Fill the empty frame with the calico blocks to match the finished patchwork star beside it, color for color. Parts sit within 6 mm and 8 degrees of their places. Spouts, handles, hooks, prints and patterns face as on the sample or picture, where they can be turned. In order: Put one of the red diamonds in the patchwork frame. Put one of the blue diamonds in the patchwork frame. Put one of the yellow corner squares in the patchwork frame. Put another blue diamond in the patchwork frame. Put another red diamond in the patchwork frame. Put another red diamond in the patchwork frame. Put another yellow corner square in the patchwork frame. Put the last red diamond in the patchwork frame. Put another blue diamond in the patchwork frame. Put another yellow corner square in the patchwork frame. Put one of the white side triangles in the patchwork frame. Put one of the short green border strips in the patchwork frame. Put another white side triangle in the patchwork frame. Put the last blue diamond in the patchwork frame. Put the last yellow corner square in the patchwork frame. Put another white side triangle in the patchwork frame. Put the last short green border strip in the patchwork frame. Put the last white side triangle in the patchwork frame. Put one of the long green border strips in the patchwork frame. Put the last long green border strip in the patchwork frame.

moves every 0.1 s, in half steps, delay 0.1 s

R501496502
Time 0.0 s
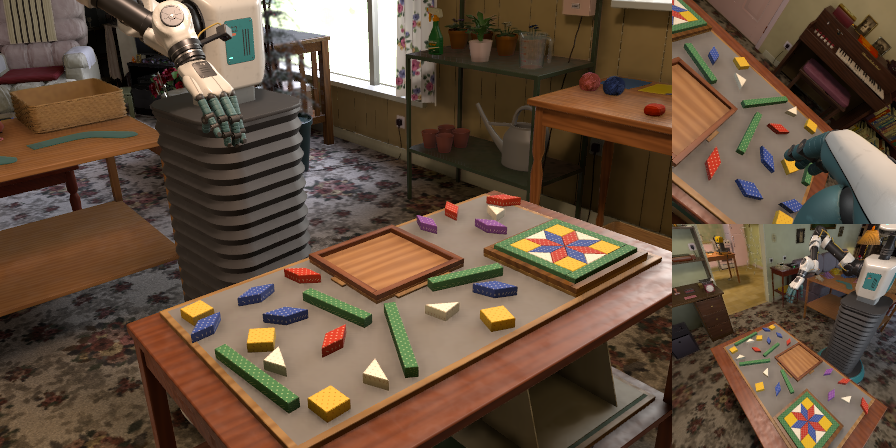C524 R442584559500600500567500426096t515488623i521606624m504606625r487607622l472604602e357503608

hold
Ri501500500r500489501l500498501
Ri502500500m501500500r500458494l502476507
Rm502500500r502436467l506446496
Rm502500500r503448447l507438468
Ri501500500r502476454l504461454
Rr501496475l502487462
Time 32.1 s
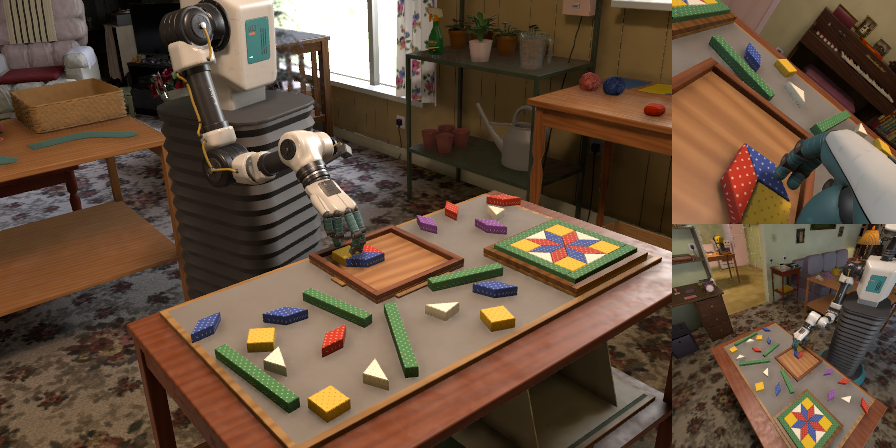C524 R499646560508599489558487419049t515515625i524579626m506579625r490541565l479539559e428627639

Rr500499501
R499494502500500500500
hold
R499496502
R493494496501500502500t500502500i500499500m500499500
R480486484505498504500t501507499i500496499m500497499r500500499l500500499
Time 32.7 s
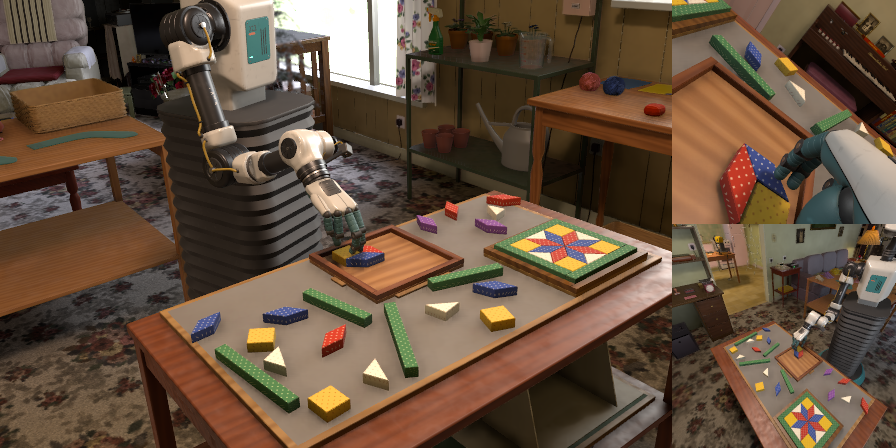C524 R499646560507599490558487419049t515515625i524579626m506579625r490540566l479539559e429626639

R464478466508496507500t500502500i500499500m500499500r499500500l500499500
R446476449510494507500t500506499i500497499m500497499r500500499l500500499
R433480436510492507500t500501500i500499500m501500500r500500501l500500501
R420482426510490507500t500505500i500497500m500497500r500500499l500500499
R416486423507490506500t500501500i500500501m500500501r500500501l500500501
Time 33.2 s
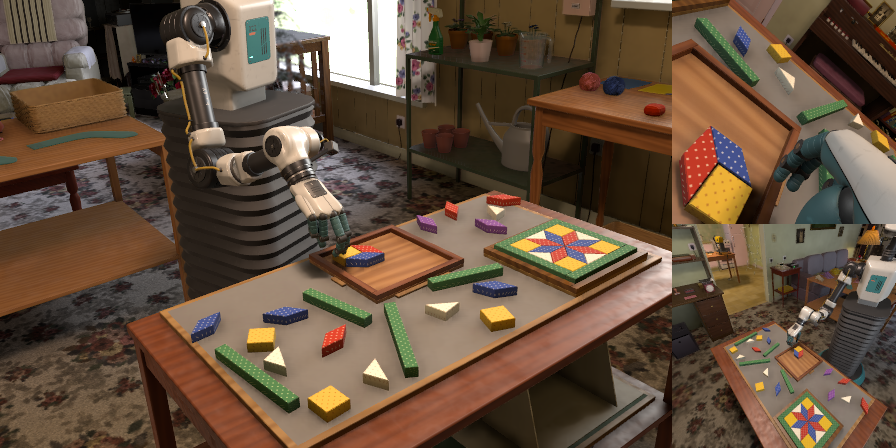C524 R489643550503600496561496421040t515520624i524576625m506576625r490540565l479539559e420623624

R413488422503490503500t500498500i500499500m500499500
R414492424502490501500
R413492422500490500500
R415496422498490499500
R415498422498490499500
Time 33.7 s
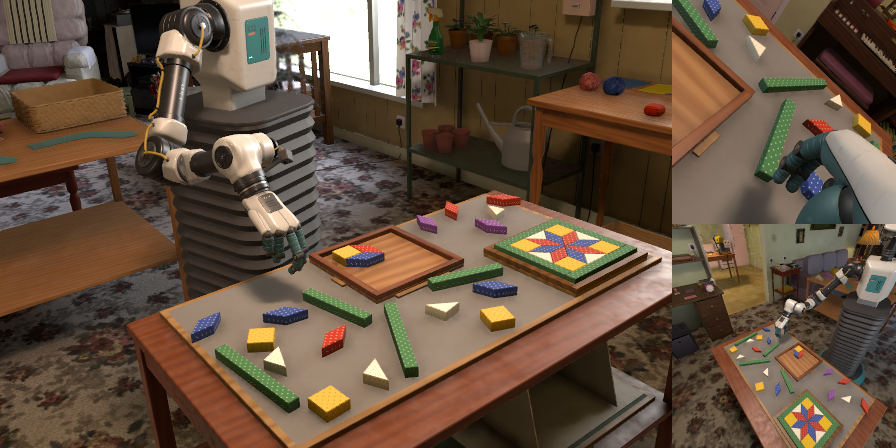C524 R468641531500600500568500427040t515519624i524575625m506575625r490540566l479539560e397610605

R415502422500490500500
R415504422500490500500
R420508426500490500500
R428510435498492499500
R441512447498494499500
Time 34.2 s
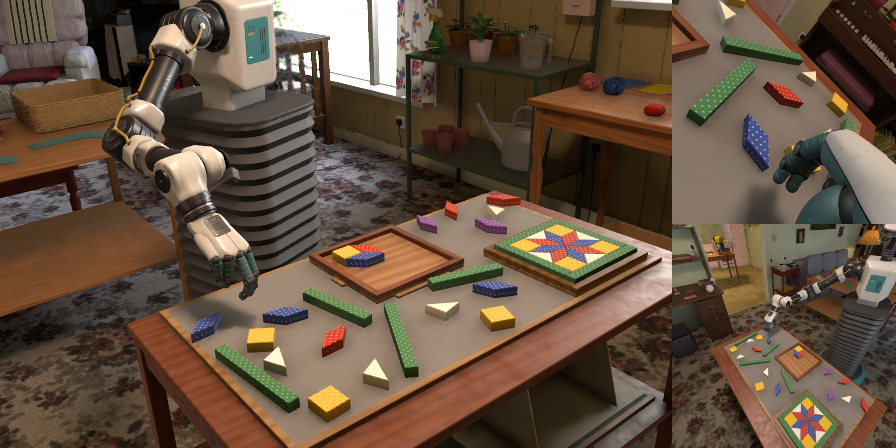C524 R447643511500600501574501433041t515519624i524575625m506575625r490540566l479539560e387596596

R455514462
R473510477500498500500
R490504493500498500500
R498498501
hold
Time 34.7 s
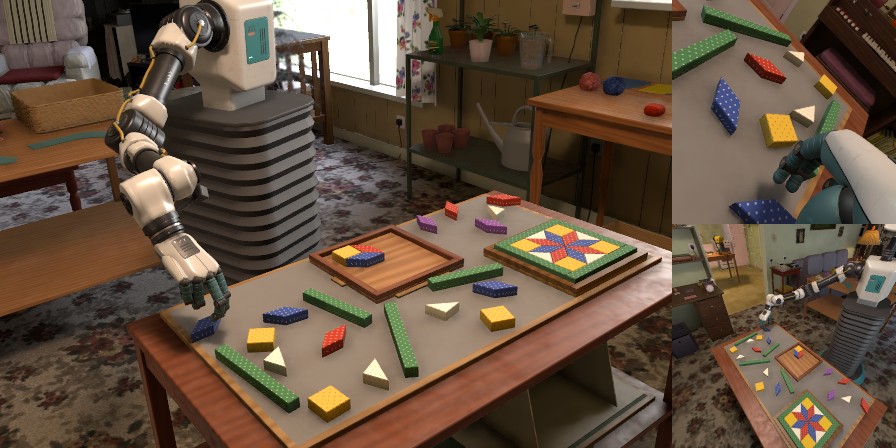C524 R437646502500600501576500436041t515519624i524575625m506575625r490540566l479539560e391592592

hold
R501512504
R501528502
R501532504
R499520504
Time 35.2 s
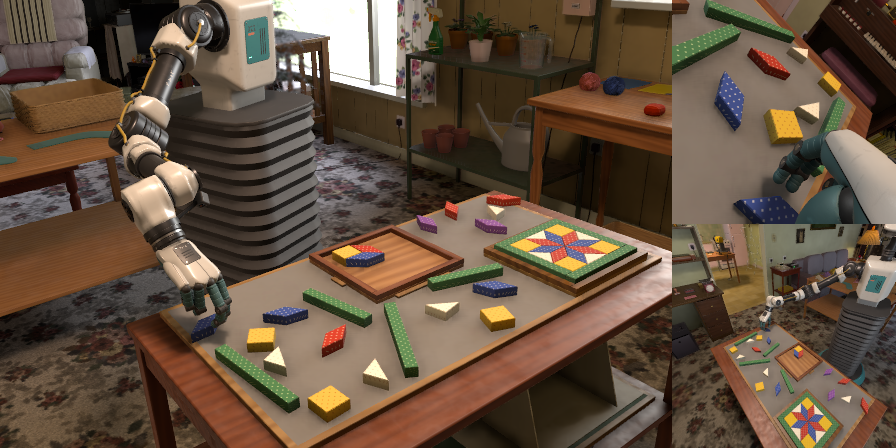C524 R437650502500600500577500436041t515519624i524575625m506575625r490540566l479539560e392594592

R499508504
hold
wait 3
Rt500505500i500495500m500495500
R499498504t500511500i500489500m500489500
Rt500511500i500489500m500489500
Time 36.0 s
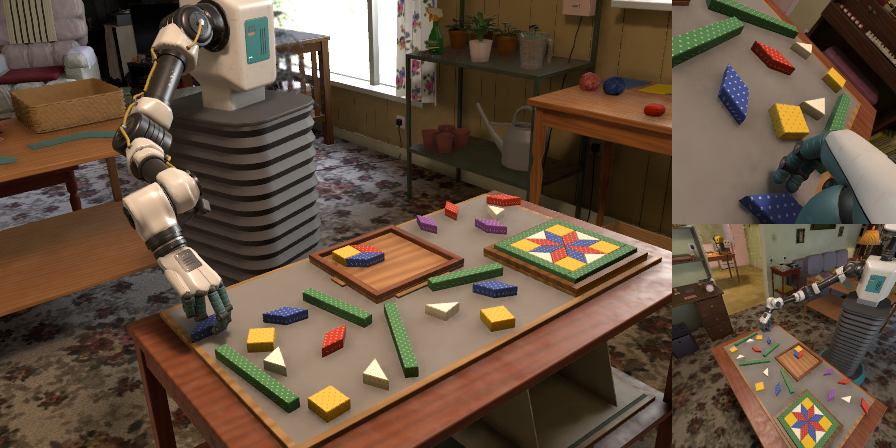C524 R437653502500600500577500436039t515520624i524574625m506574625r490540566l479539560e394595593

Rt500502500i499500500m500499500
Rt500505499i500501500m500499499r500500498l500500498
Rt501509497i499500499m500497498r500500497l501500497
R501490502i500497499
R501480502t500509498i500496499m499493498r500500497l501501497
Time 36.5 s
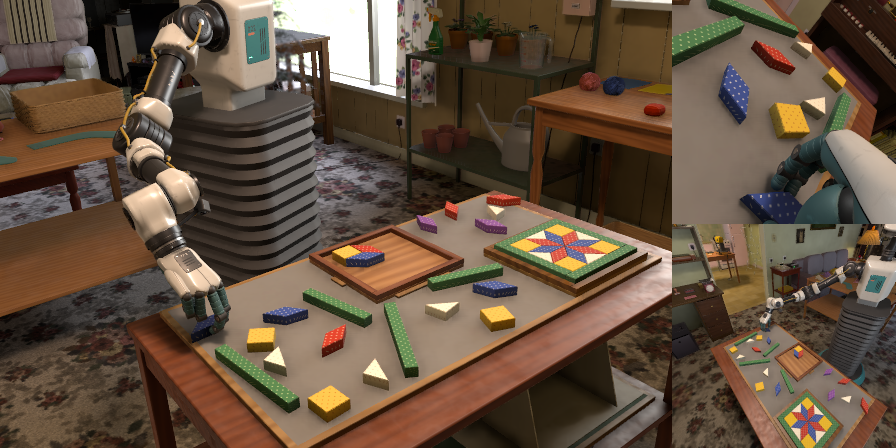C524 R437653502500600500577500436026t515527624i523567625m507569625r490540564l479539558e394595593

R499466502i500497500m499492498r500500497
R500458506l500500498
R512452516499496502500r500500497l500500498
R527452529499492502500t500509498m500492498l500500498
R546460543500488500500
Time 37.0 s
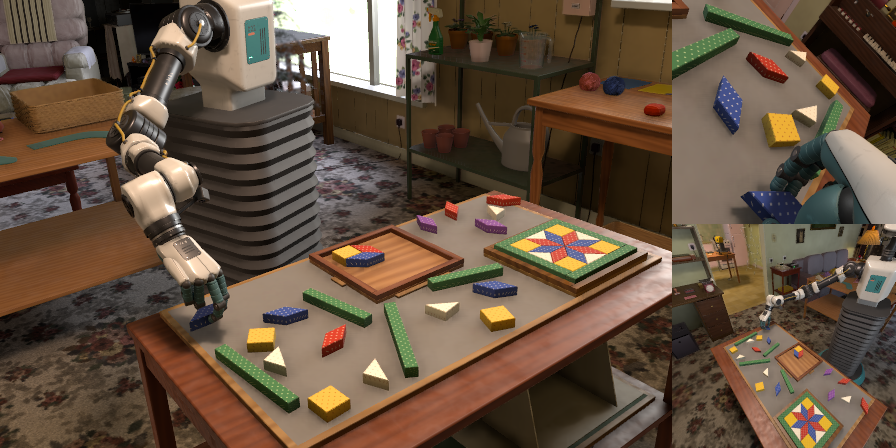C524 R438646503500600500577500436023t516528624i523564625m506568625r490540561l479540555e390593592

R561470556500484500500t499510498i500498500r500501497l500501498
R574478566500480500500
R583484573500478500500
R586488576501478498500i500498499m500492497r499501499l500501499
R588490576501478498500
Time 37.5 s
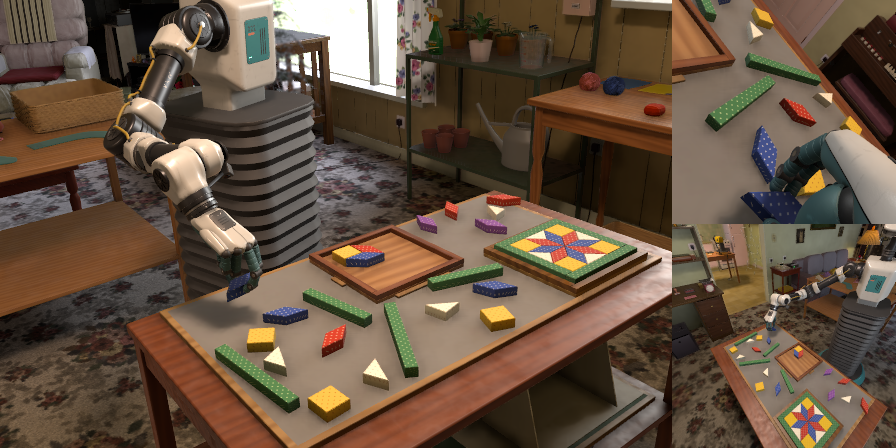C524 R453640516499600500585500448023t515528624i524564625m506569626r491541557l479541552e389596595

R586490576500478500500
R586492576500476500500r500502499
R586494576500476500500
R586496576500476500500
R584498575500478500500
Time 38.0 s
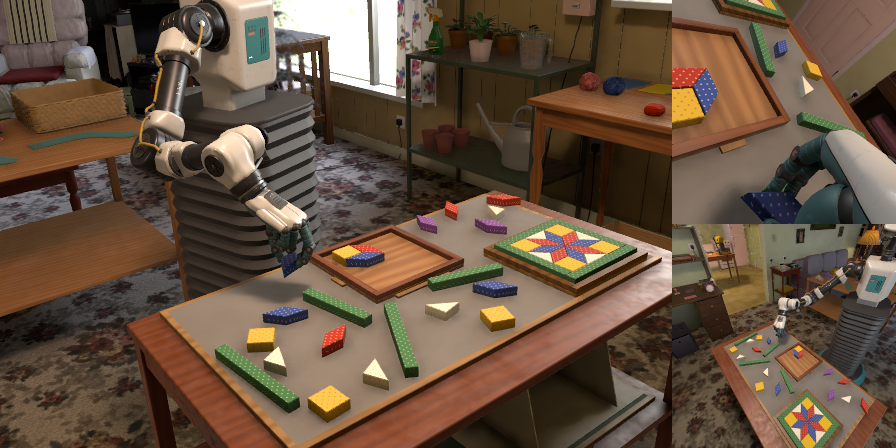C524 R475639534500600500594500465023t515528624i524563625m506568625r490543556l478542551e401606601

R586500576502478499500
R586500576500478500500
R586502576500476500500
R586506576500476500500
R583508573500478500500
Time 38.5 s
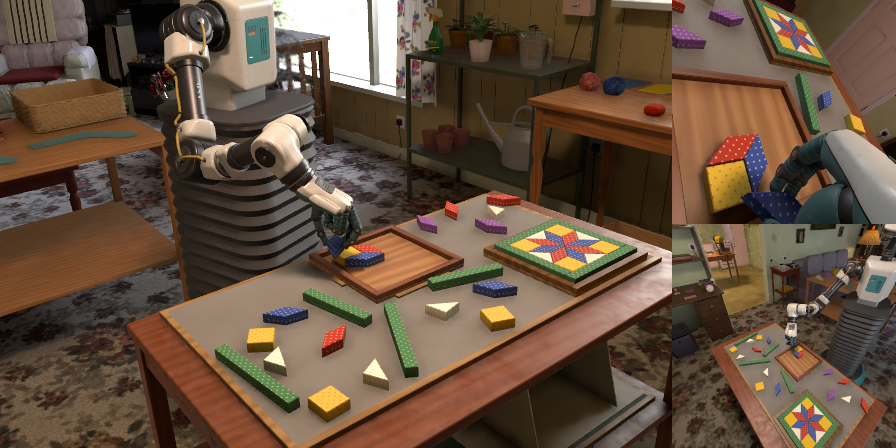C524 R496639552500600500599500484023t515528624i524563625m506568625r490543556l478542551e421614610

R578510569500480500500
R568512560500482500500
R551512546500486500500
R536512534500490500500
R518506518
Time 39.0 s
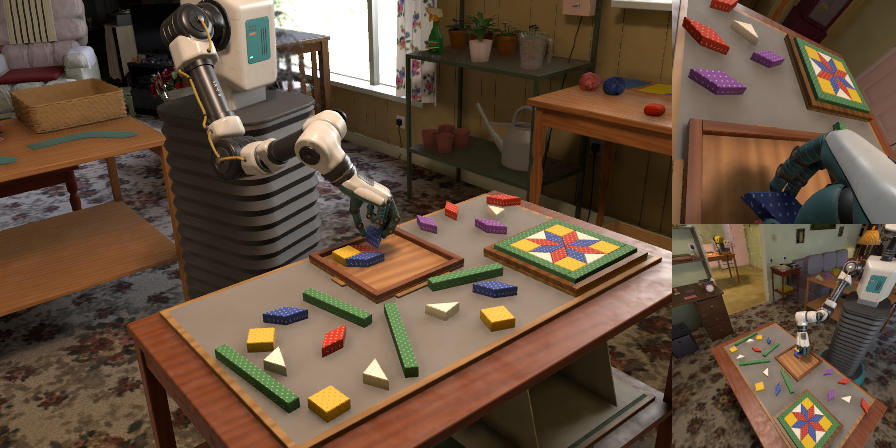C524 R514643567500600500600500501023t515528624i524563625m506568625r490543556l478542551e439616620

hold
hold
hold
hold
R499506504500494500500
R497514503500490500500
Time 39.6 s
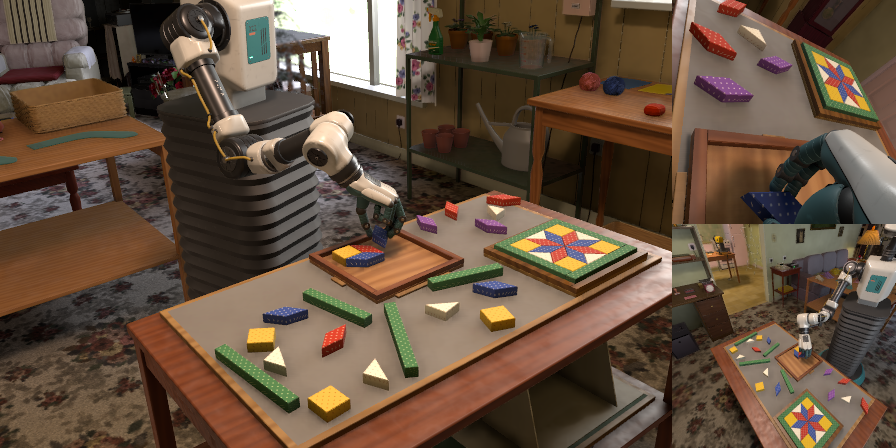C524 R516644569500600500600500503023t515528624i524563625m506568625r490543556l478542551e441616622

R497522503
R499524502
R499522502
R498514501
R498506501
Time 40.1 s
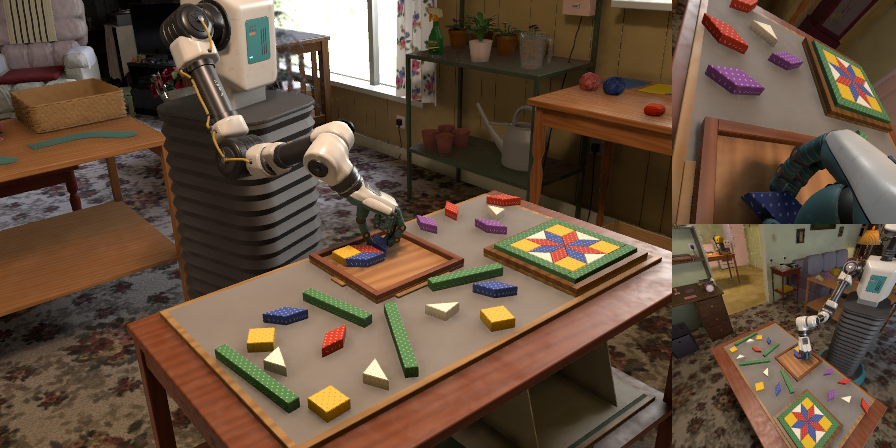C524 R516650569499600500600501507023t515528624i524563625m506568625r490543556l478542551e440616622

hold
R500496500
hold
hold
hold
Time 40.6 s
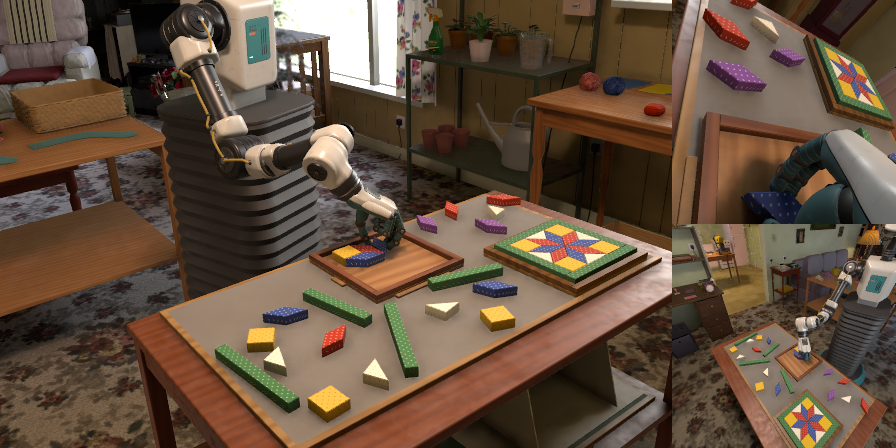C524 R516651569500600500600500507023t515528624i524563625m506568625r490543556l478542551e440616622

R499498504t499507499m500494498
R499498504498498499500t500502500i500499500m500498500
Rt500499500i500501500m500501500
Rt500497500i500504500m500503500
R499494502t500496500i500505500m500505500
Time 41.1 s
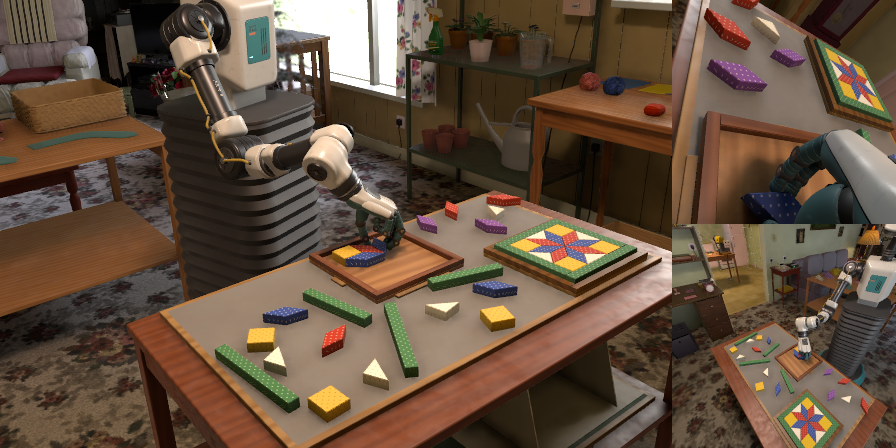C524 R516651569500600499600500508024t515526625i524564625m506569626r490543556l478542551e440616622

R499486502
R499466502t500497500i500504501m500501500r500498502l500499502
R501452502r500499504l500498503
R501460502i500503501r500498507l501498506
Ri500502500l500500504
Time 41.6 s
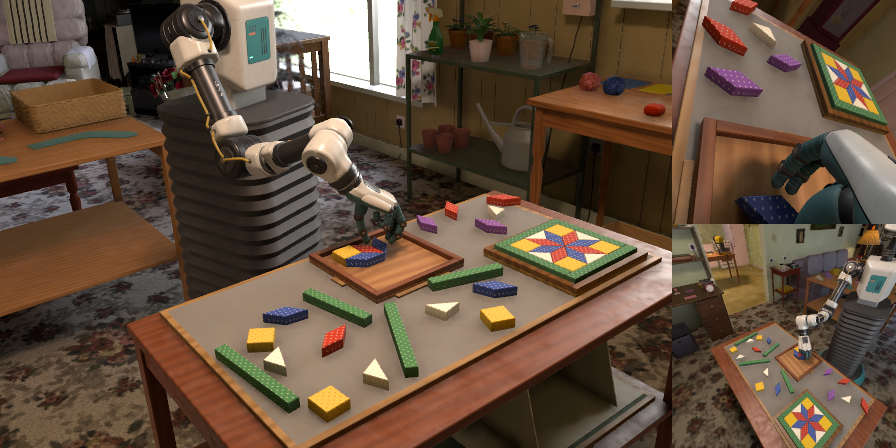C524 R516646569500600499600500508034t515522625i524570625m506573626r490542558l478541553e440616621

Rr500500504l500500503
R499496502r500500502l500500502
Rr500500502
B503502503
Rr500500502l501500501 B510510510
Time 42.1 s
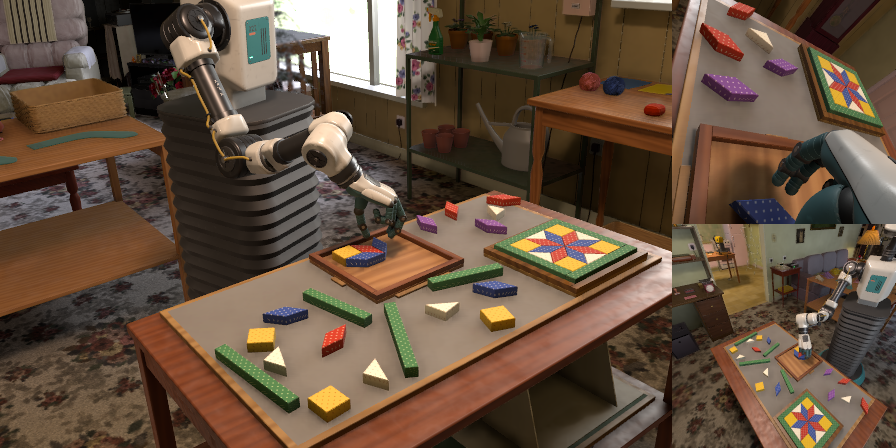C524 R516644569500600499600500508035t515522625i524572625m506572626r490541564l478540558e440615621

Rr500499501 B520520521
Rr500499501 B530531531
Rl500499501 B536538538
B540542543
B540542543
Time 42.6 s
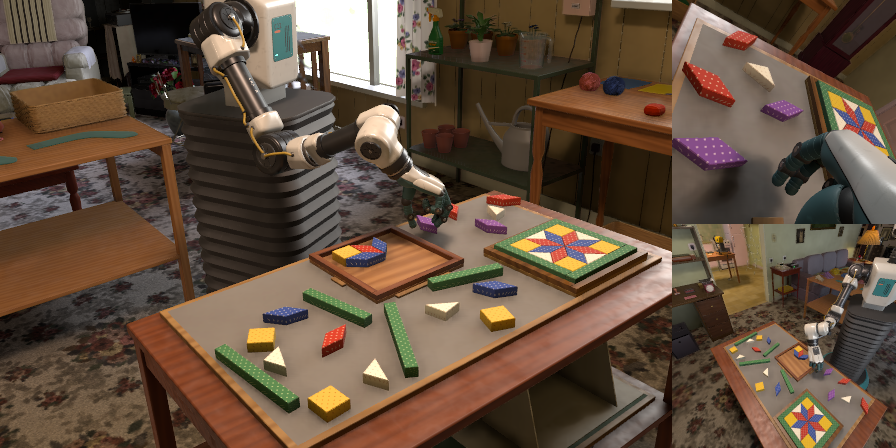C524 R547644581500600500598500518035t515522625i524572625m506572626r490540566l479539559e463615625

B536538539
B530531532
R491494502 B521521522
B510510511
hold
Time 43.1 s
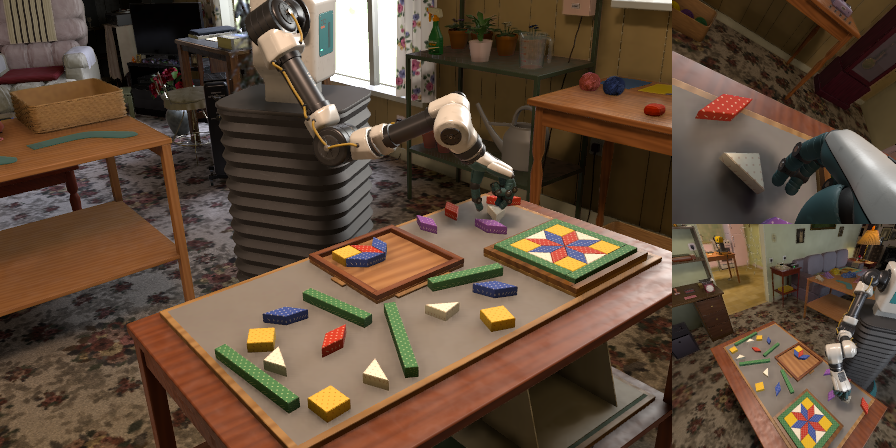C524 R582644599499600499596501529035t515522625i524572625m506572626r490540566l479539560e495615634

hold
hold
hold
hold
hold
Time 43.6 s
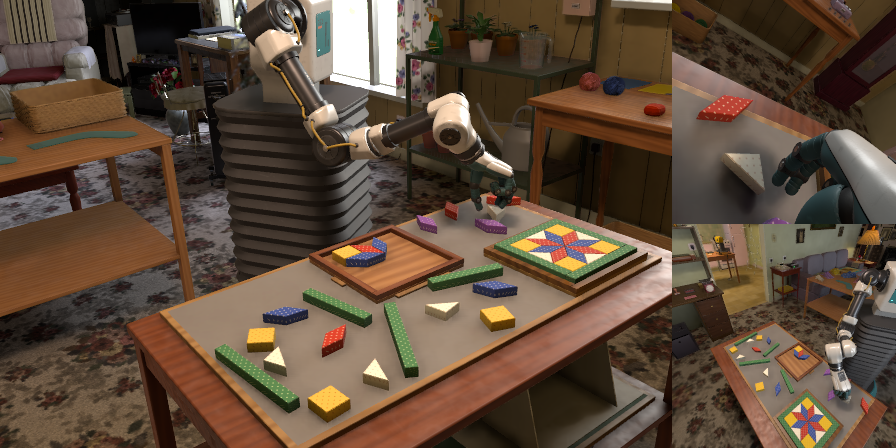C524 R581644599500600500596500529035t515522625i524572625m506572626r490540566l479539560e496615634

hold
hold
hold
hold
R504498514500492500500t500497500i500503500m500503500
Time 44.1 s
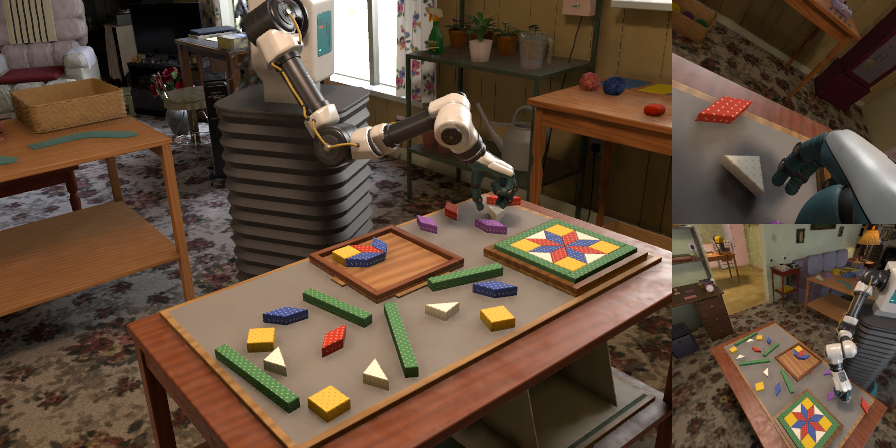C524 R581644599500600499596500529035t515522625i524572625m506572626r490540566l479539560e497615634

R509496526500480500500
R517492542500468500500
R520486552500460500500
R525486564500450500500
R528490569500446500500
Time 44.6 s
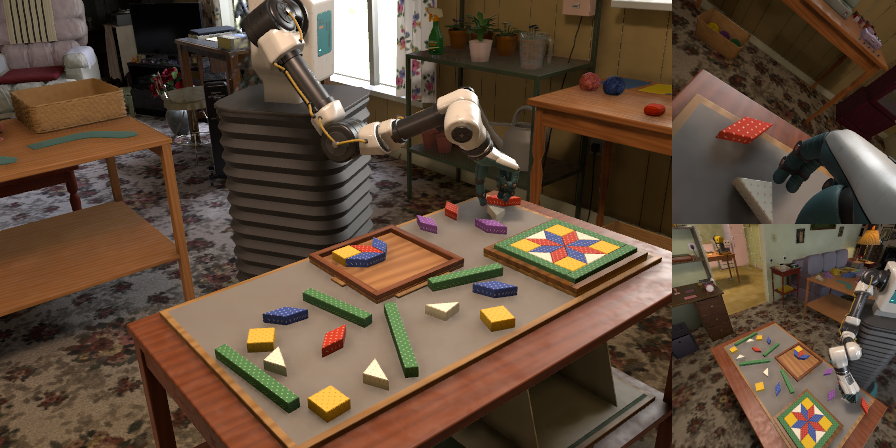C524 R585643607500600500587500550041t515519625i524575625m506575626r490540566l479539560e501613636

R529496571500442500500
R529500571500444500500
R526504566500448500500
R522508559500456500500
R516512544500464500500
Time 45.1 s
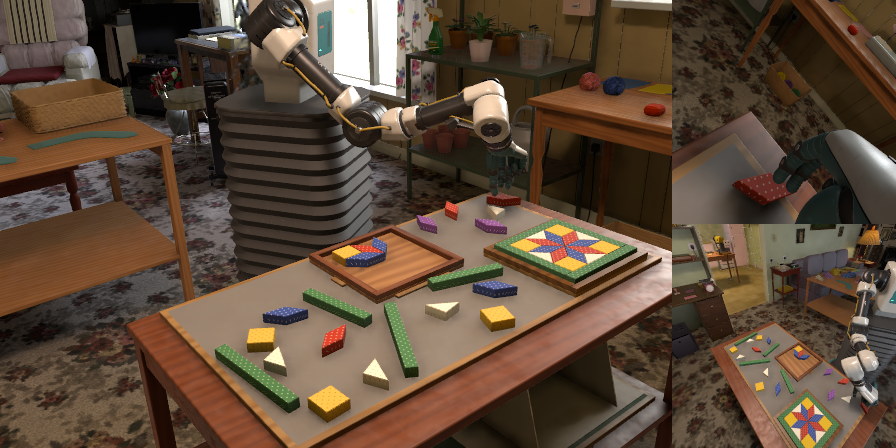C524 R592644624500600500555500584041t515519625i524575625m506575626r490540566l479539560e514606642

R511512533500474500500
R506508516
R502502509500496500500
hold
hold
R499512504
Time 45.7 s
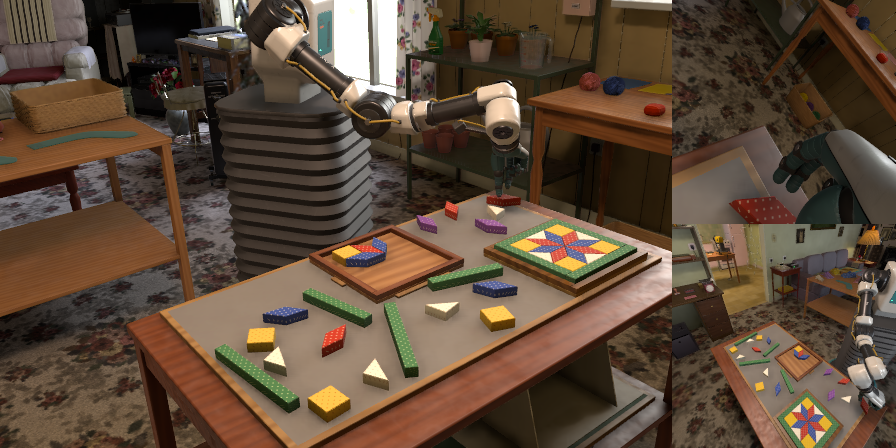C524 R594646629500600500541500591041t515519625i524575625m506575626r490540566l479539560e519601645

R498528506
R498532506
R499520504
R499508502
hold
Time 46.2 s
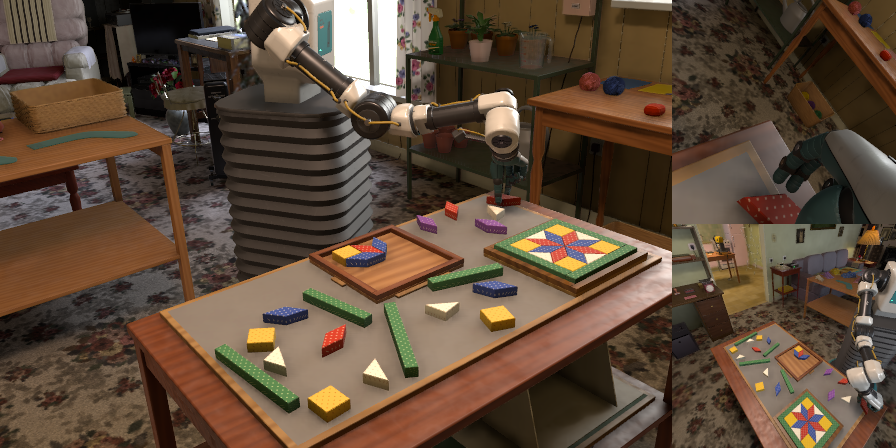C524 R594652630500600500541500591041t515519625i524575625m506575626r490540566l479539560e519602645

hold
hold
R498498501t500512500i500488500m500488500
R498500501
Rt500503500i500499500m500498500
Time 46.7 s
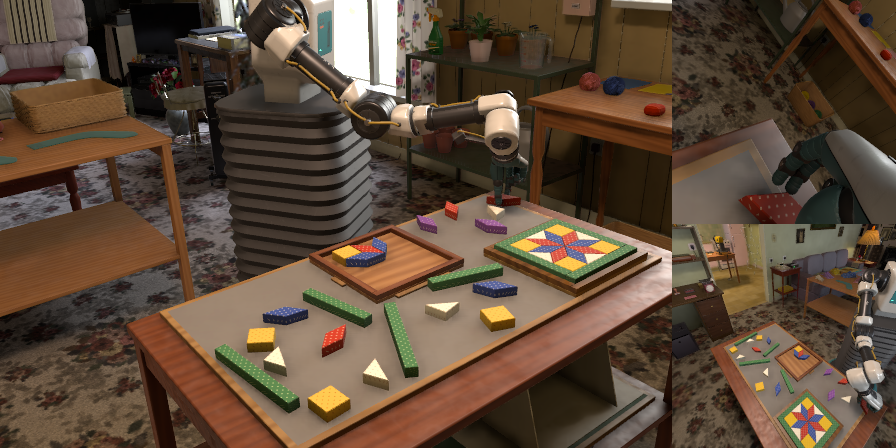C524 R594653629500600500541500591031t515524625i524569626m506570626r490540566l479539560e519602645

R499498504t501506498i499500499m500498498r500500499l500500499
Rt501510497i499499499m500496497r500500497l501500497
R499496504t501512497i499495499m500494498
R499490502r500500497l501501497
R499482502m500493498r500500497l501501497
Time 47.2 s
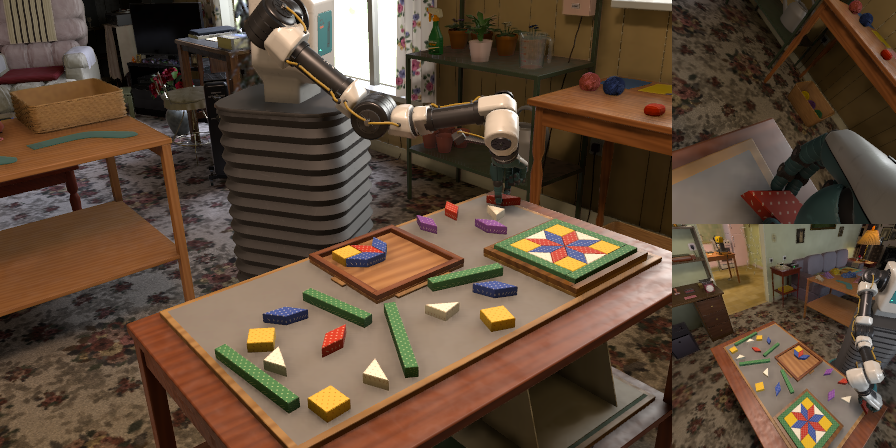C524 R594653630500600500541500591024t516529624i523565625m506569625r490540563l479539557e519602645

R499468502t499509498i500497499m500492497r500500497
R498458501500502500500r500500497l500500498
R488452492500510500500m500492498r500500497l500500498
R475454480500520500500
R456462464500532500500r500501498l500501498
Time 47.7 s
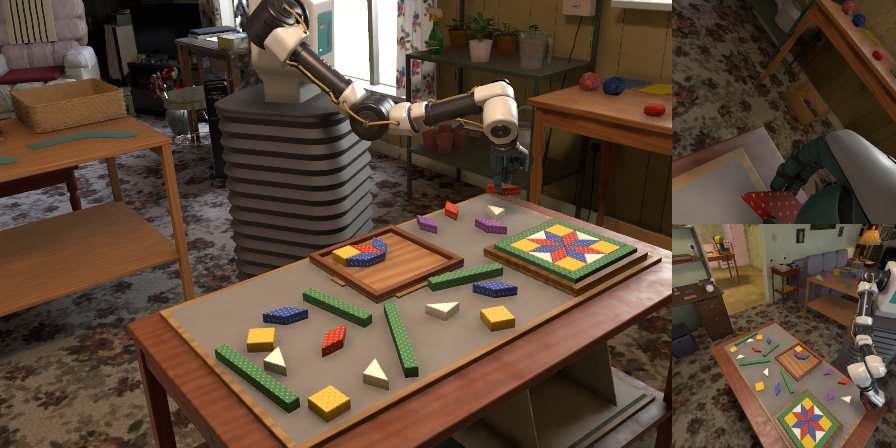C524 R593645628500600500545500589023t515528624i523564624m506569625r490540559l479540554e518602645

R443470454502542501500
R433480445502550501500
R427484437500556500500r499501499l500501499
R425488436500560500500
R423490435500560500500
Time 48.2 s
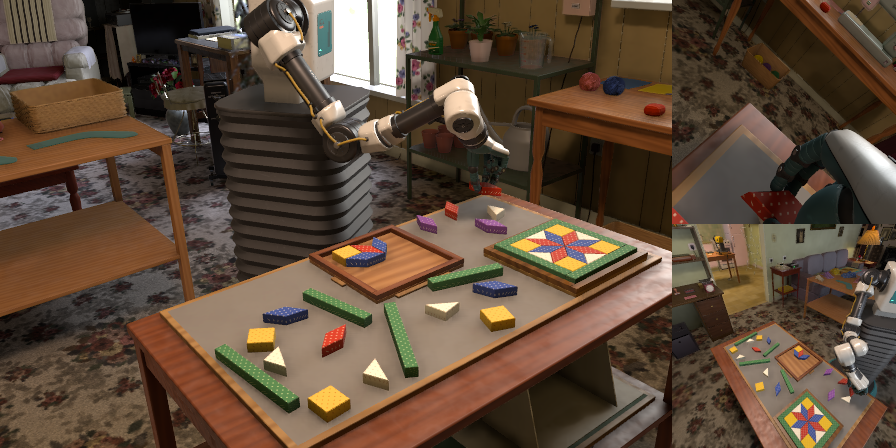C524 R578639615500600500576500565023t515528624i523564624m506569626r490541557l478541552e502614639

R423492435500560500500r500501499
R426494434499560502500
R426496434499560502500
R426498434500560500500
R425500436500560500500
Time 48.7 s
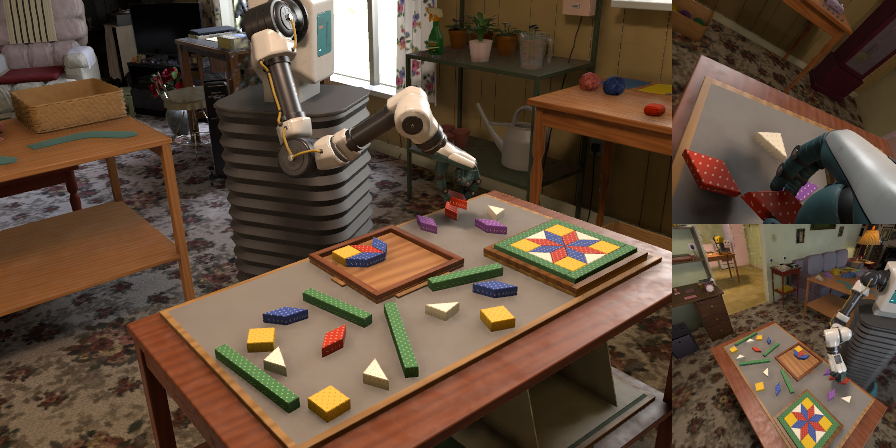C524 R559638599500600500598500519023t515528624i523564624m506569626r490542556l478542551e476621629

R423500435500560500500
R423502435500560500500
R425504436500560500500
R425506436500560500500
R427508437500558500500
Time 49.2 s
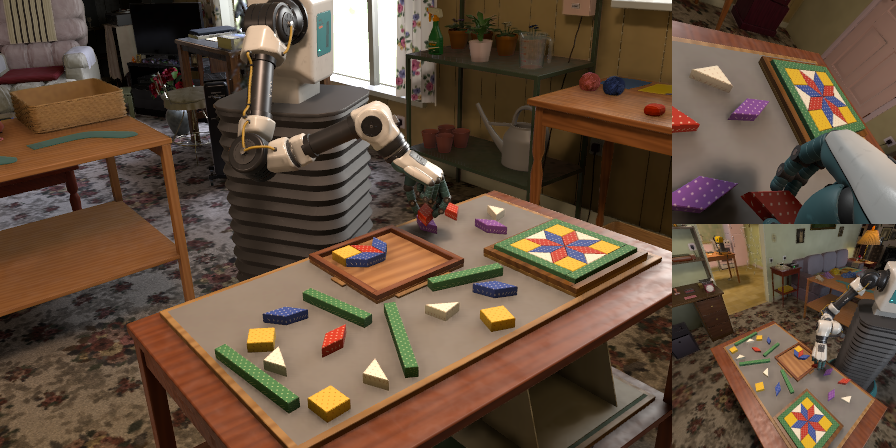C524 R541639582501600500595500468023t515528624i523564624m506569626r490542556l478542551e449616618

R434510443500554500500
R442512449500548500500
R455514462499538502500
R469514472499526502500
R483508487500514500500
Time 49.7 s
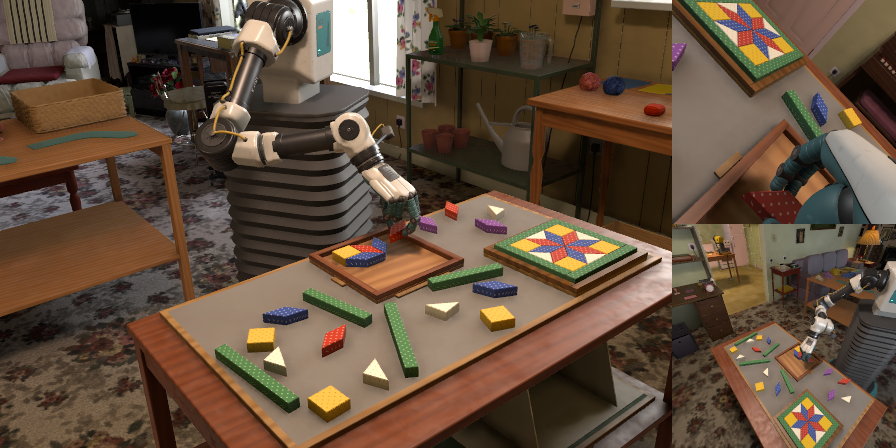C524 R526643569500600500575500434023t515528624i523564624m506569626r490542556l478542551e432604611

hold
hold
R501498502499500502500
hold
hold
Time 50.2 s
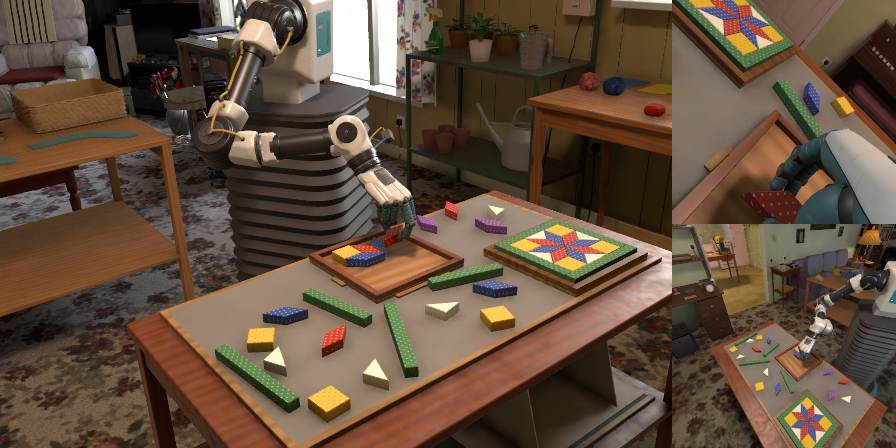C524 R525644568500600500572500431023t515528624i523564624m506569626r490542556l478542551e430603611

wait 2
R502504501500496500500
R502514501500492500500
R502522501
R501524502
R499522502
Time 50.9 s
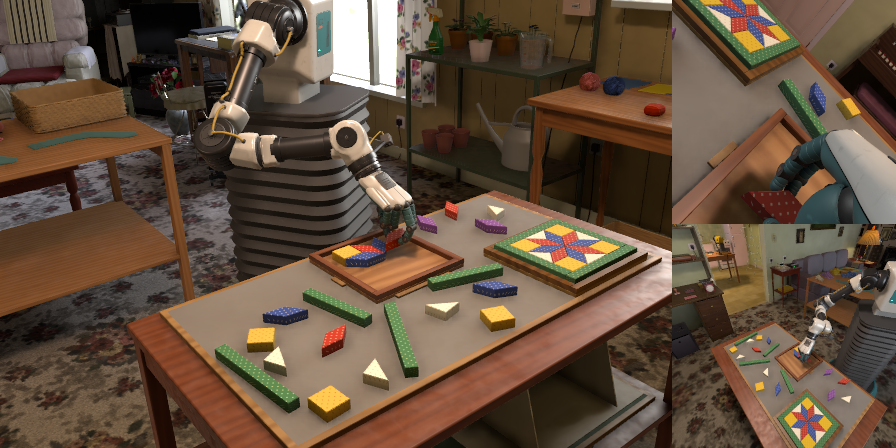C524 R525647568500600500574500433023t515528624i523564624m506569626r490542556l478542551e431605612

R499516502
R498508501
R498500501
hold
hold
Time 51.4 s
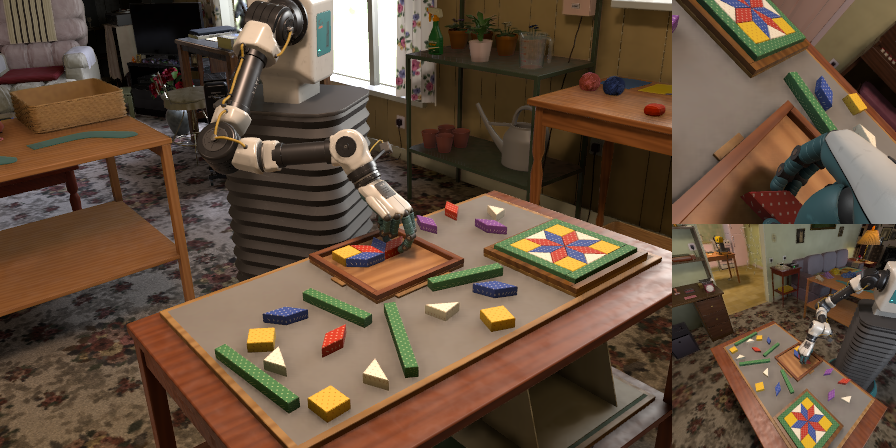C524 R524651568500600500574500433023t515528624i523564624m506569626r490542556l478542551e431607614

hold
R501498502t500505499i500499500m500496499
R501500502t501500500i500500501m500499500
Rt500498500i500502500m500502500
Rt500496500i500504500m500504500
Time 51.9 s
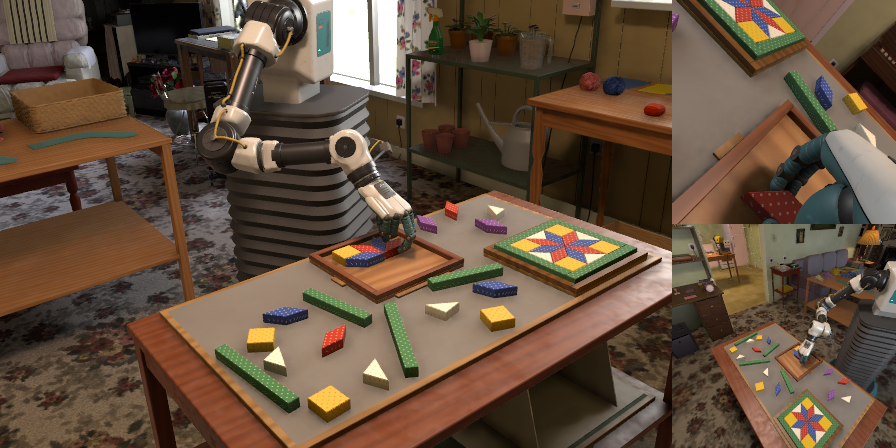C524 R524651568500600500574500433025t516527624i523565625m506569626r490542556l478542551e431607614

R499492502t499493500i500507500m500506500r500499502l500499501
R501486502l500499504
R501476502i500505500m500501499r500499506l500499503
R503468505500498500500i500503500r500499504l501499505
R510466515500490500500l500500503
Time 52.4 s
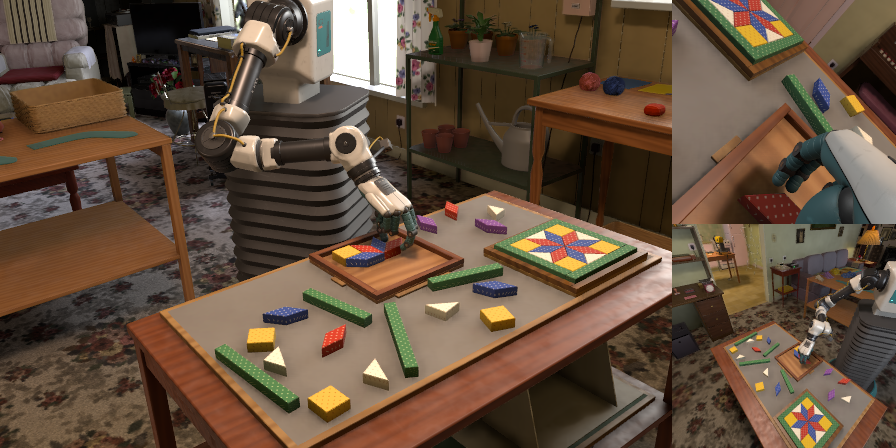C524 R524648568500600500574500433038t515520624i523572625m506575625r490541560l478540554e431606613

R524470530500482500500r500500502l500500503
R542474550500470500500r500500502l500500502
R555478568500460500500r500500502
R563482581500450500500r500500502
R570486588500444500500r500500502l501500501
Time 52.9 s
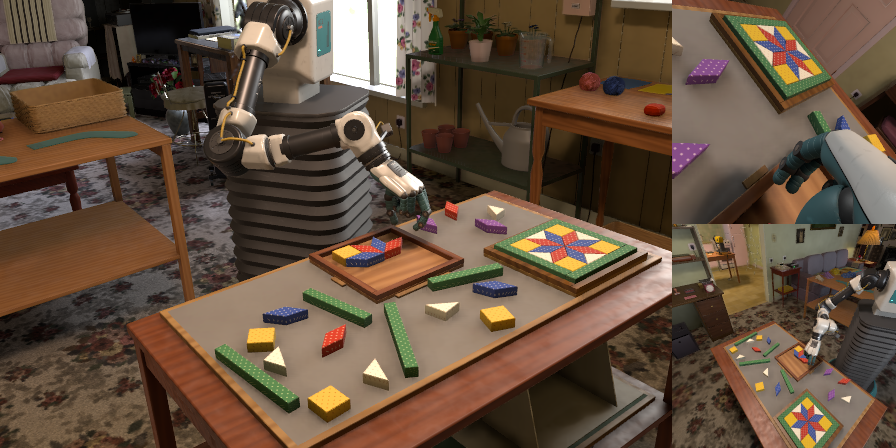C524 R533642578500600500588500452039t515520624i523574625m506574625r490540564l478540558e436609614

R573490591500442500500r500500502
R575494593500442500500l500499501
R574502595500442500500
R573506593500442500500
R565510584500448500500
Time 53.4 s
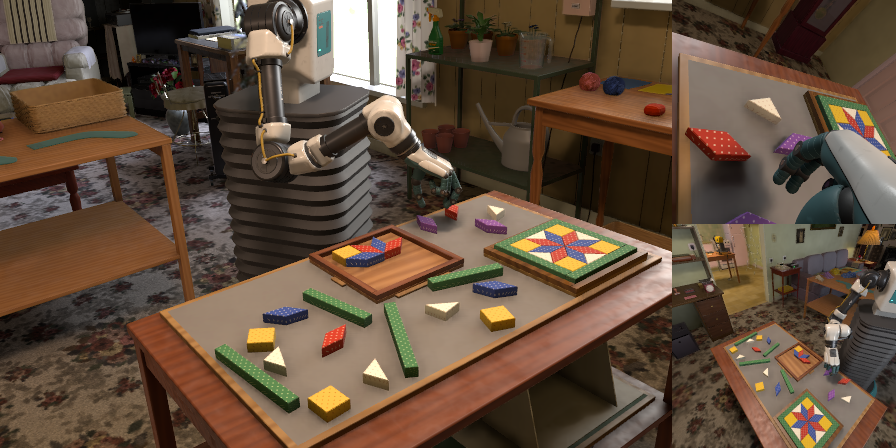C524 R551641600500600500600500499039t515520624i523574625m506574625r490540566l478539560e459623630

R557514573501454498500l501500500
R542518554501466498500
R530518540500474500500
R516510524500486500500
R505502510
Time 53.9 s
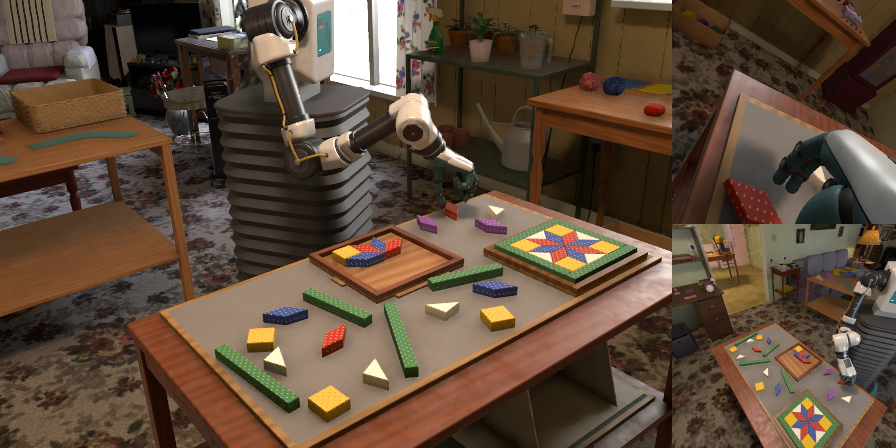C524 R563646615500600500595500531039t515520624i523574625m506574625r490540566l479539560e478626643

hold
hold
hold
R498514501
R498530501500498500500
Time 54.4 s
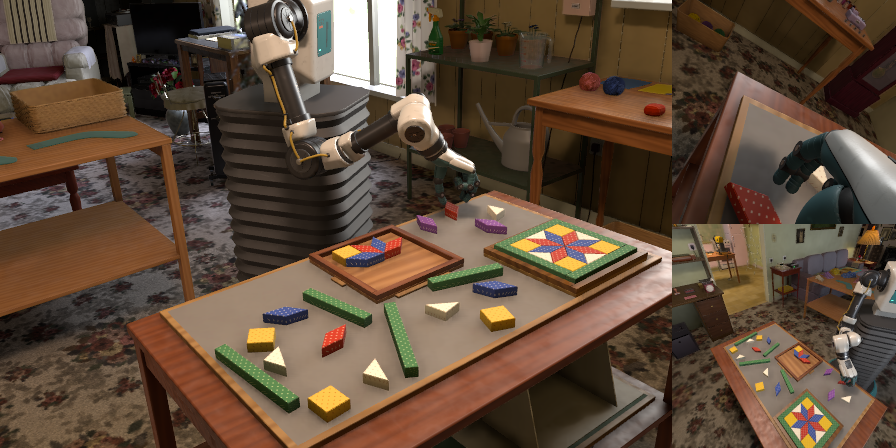C524 R563646615500600500595499532039t515520624i523574625m506574625r490540566l479539560e479626644

R498534501
R499522502
hold
hold
hold
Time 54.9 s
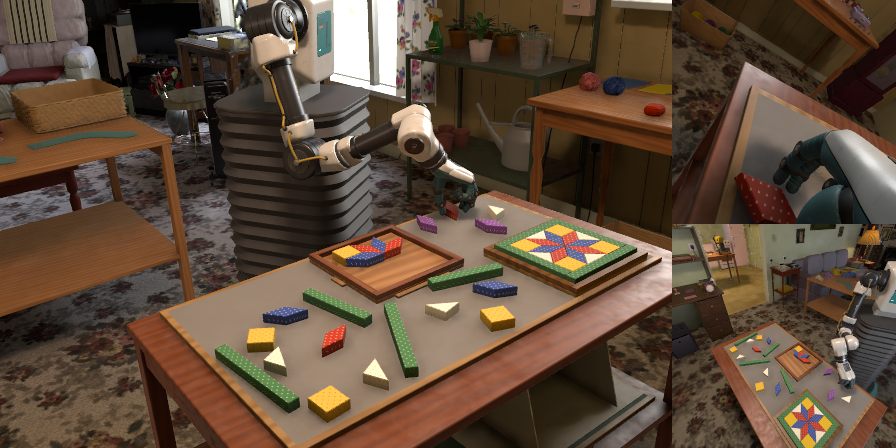C524 R563652615500600501595500532039t515520624i523574625m506574625r490540566l479539560e477626645

R499498502t500506500i500495500m500495500
R499500502t500511500i500489500m500489500
Rt500505500i500495500m500495500
Rt501505499r500500499l500500499
Rt501508498i499498499m500500499r500500497l500500497
Rt501511498i499496499m500498499
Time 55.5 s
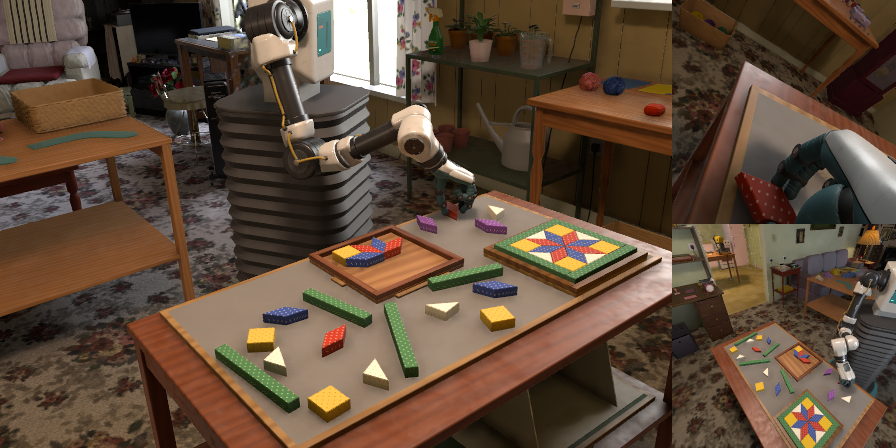C524 R563653615500600501595500532027t515526624i524569625m506568625r490540566l479539559e477627645

R499492502t501508498i499495499r500500497
R499482502t501509498i500492498m500497499r500500497l501501497
R499468502m500497499
R498460501i499491498r500500497
R493454494498508499500m500498500r500500497l500500498
